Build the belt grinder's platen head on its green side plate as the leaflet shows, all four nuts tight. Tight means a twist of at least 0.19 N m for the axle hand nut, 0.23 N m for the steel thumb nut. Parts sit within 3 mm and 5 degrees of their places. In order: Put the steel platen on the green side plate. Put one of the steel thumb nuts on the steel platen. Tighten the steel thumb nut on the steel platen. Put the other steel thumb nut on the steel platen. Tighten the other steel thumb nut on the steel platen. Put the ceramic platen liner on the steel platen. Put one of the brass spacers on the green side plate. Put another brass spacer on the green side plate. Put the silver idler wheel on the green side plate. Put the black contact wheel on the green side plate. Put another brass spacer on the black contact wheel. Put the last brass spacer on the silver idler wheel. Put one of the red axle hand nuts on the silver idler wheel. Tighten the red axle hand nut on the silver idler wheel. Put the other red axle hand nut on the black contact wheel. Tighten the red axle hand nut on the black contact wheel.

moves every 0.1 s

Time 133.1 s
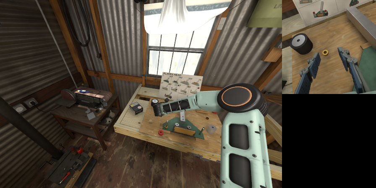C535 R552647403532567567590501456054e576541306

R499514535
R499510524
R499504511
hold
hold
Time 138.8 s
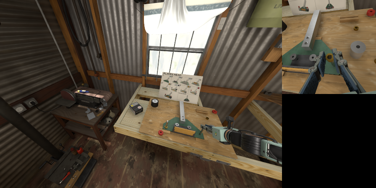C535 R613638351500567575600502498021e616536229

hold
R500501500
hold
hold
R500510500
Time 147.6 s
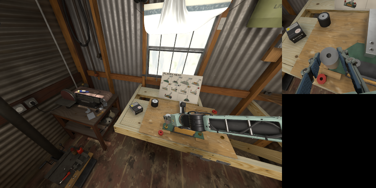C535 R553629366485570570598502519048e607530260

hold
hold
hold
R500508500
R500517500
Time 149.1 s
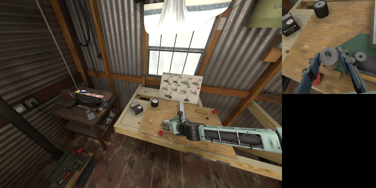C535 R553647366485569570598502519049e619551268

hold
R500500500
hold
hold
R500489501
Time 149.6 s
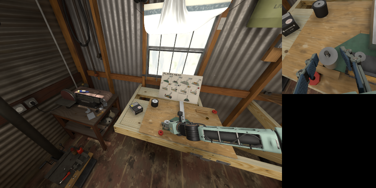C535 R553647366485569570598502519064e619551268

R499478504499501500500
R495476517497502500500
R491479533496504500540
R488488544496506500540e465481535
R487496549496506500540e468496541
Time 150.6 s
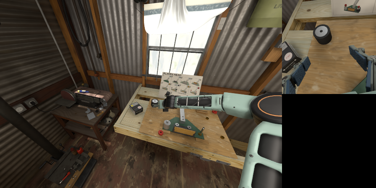C535 R544639407497573568600502502110e592544297

R489503551512506499500e487535531
R490504549514506500500e488538528
R492504546515506500500e487539526
R493503536513505500500e488533520
R495502524509503500500e491523513
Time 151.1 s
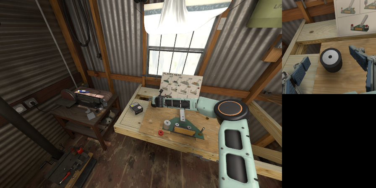C535 R538642432506557582600502491110e584563312

R498501511505502500500e496513506
hold
R501500500
hold
hold
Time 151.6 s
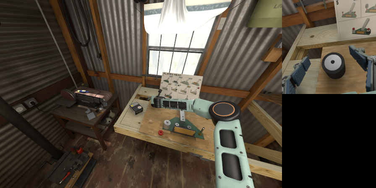C535 R538641435508553584599503489110e583566314

hold
R501509502500500499478
R502517505
R502521506
R501521504
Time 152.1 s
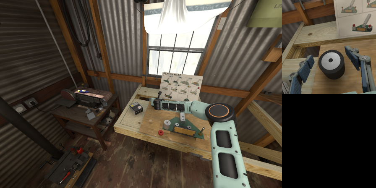C535 R539649437508553584599502489088e582570316

R501519502e500517504
R500515501
R501508500
hold
hold
R500500500500500500475
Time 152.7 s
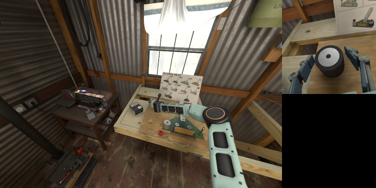C535 R539654437508553584599502490088e582575317

hold
hold
hold
hold
hold
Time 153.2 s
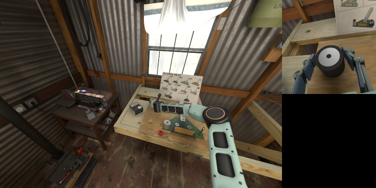C535 R539654437508553584599502490074e582575317

hold
hold
R503489497500501500500
R507477492500502500500
R518469480500506500500e514472486
R527471468500509500500e520471481
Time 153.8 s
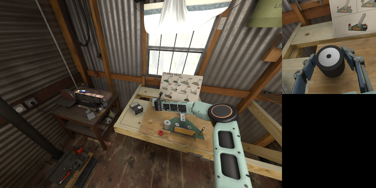C535 R543646433512553584599502485074e585568314

R532472463500510500500e522472478
R533472462500511500500e519471477
R532474462500511500500e515471477
R533475462500511499500e514472475
R534477461500511499500e512474475
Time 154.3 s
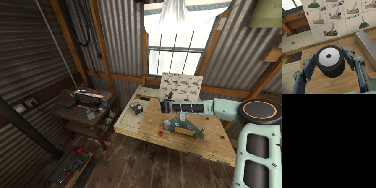C535 R560632412528553580594502466074e595552300

R534480461500511500500e511475474
R535482460500512500500e510476473
R536485458500512500500e509479473
R536489458500512500500e509481473
R537492457500513499500e508483474
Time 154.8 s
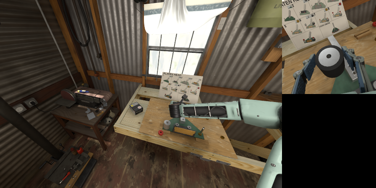C535 R579624389544554572585502447074e601540285

R537496457500513499500e507486475
R537499458500512500500e507488475
R538502457500513500500e508490476
R538503457500513500500e507492478
R536504459500512499500e507494478
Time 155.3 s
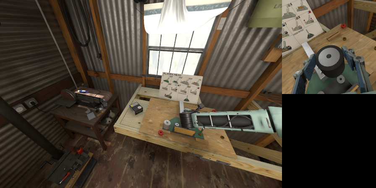C535 R599624366559554560571502429074e606534271

R535505459500512499500e506495479
R527503468500509500500e504496483
R519501479500506500500
R509500489500504500500
hold
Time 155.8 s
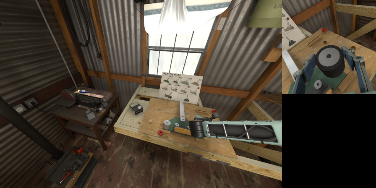C535 R612626351567554551560502420074e608532263

hold
R500499500
R500500500
R501503501500500499500
R502507503
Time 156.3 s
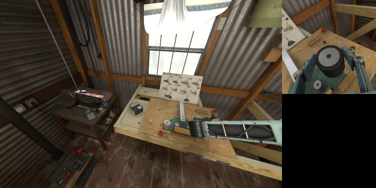C535 R612626351568553551559501419074e608533264

R501508502
R500507500
R500506499
R500505500
R500503500
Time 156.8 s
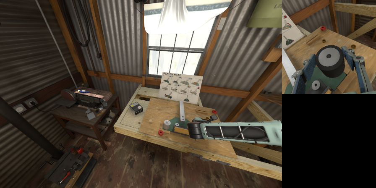C535 R612631352568553551559501419074e609536267

hold
hold
R500507500e505509504
R500516500
R500522500
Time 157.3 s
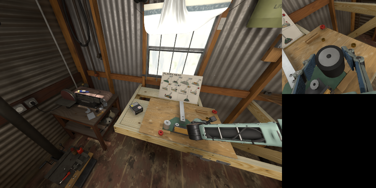C535 R612635352568553551559501419074e611539269

R500524500
R501524501e508522512
R501521501500500500500
R501515501
R501510502
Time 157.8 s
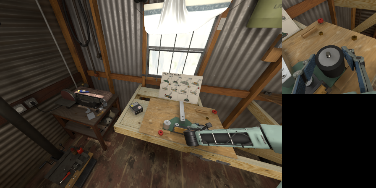C535 R612647352568553551559501420074e615549275

R502504501
hold
hold
R502501502500500500514
hold
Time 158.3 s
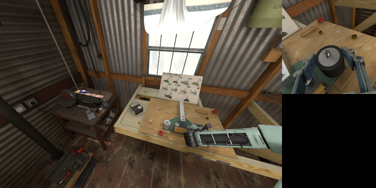C535 R613648352568552551559502420076e615550276

hold
R500501499
hold
hold
R500500500
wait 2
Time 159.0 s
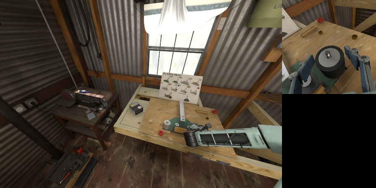C535 R613648352568553551559501420088e615550276

R500490500
R503480499
R513474496500501501500e498477476
R526473494499502502466e498475467
R538483492498503502500e502482466
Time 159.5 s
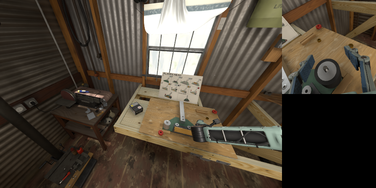C535 R621637350568554549558502418086e613540266

R543496491499504502500e506493471
R544510491499504502500e510504479
R542519492499503502500e513512486
R538525492499503502500e514517490
R534526493499503502500e513519494
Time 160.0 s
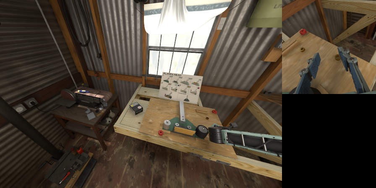C535 R643645345569558543552502414054e619543256

R526522494499502502500e510516496
R516515496499501501500e507511497
R508507498
hold
R500500500
hold
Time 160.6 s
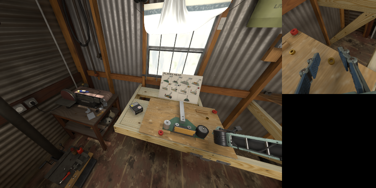C535 R650651344569560541550502414054e622548254

R500501500500500500481
R501506501
R502513503500501500500
R503518504
R504520503
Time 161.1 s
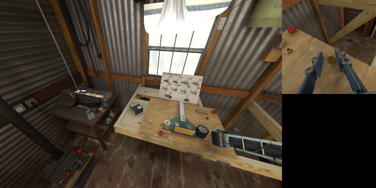C535 R651657345569560541550501413035e623552257

R503517502501500500500
R501512501
R500507501
hold
hold
R500503500500500501476
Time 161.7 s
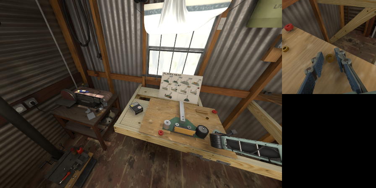C535 R651661346570559541550502413035e625557259

Re502503498
hold
hold
hold
hold
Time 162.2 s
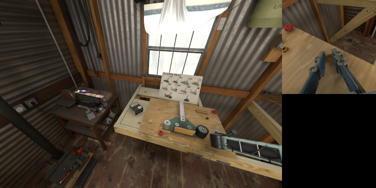C535 R652661346570559541549502413020e625557258

hold
hold
R498490501
R495477502500499501500e493480493
R485464502500497500500e488471491
R473461502499495500500e484467493
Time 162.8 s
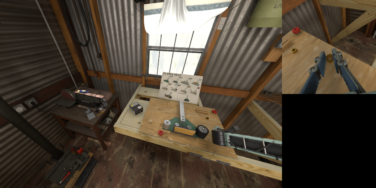C535 R647650346568559543552502415020e622550256

R462465504499494500500e483469497
R455471506500493500500e484474500
R453474507500492500500e483476502
R453475506500492500500e482476502
R453476506500491500500e481479502
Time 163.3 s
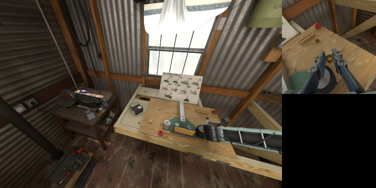C535 R623634349561559553564502423020e613535255

R455480506500492500500e484482503
R471496505500495500500e494496508
R486511503500497500500e504509511
R496512502
hold
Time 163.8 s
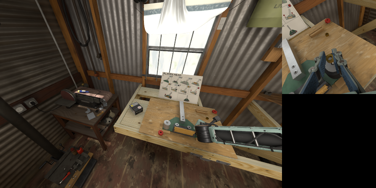C535 R611634351557559557569502428020e610533259

hold
hold
hold
hold
R501505500
R502510500
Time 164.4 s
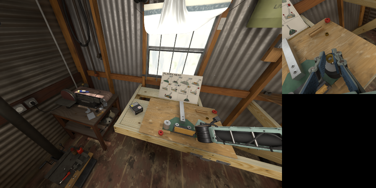C535 R612635351557560556569502428020e611534259

R501511500
R500509500
R501509500
R501509500
R500509500
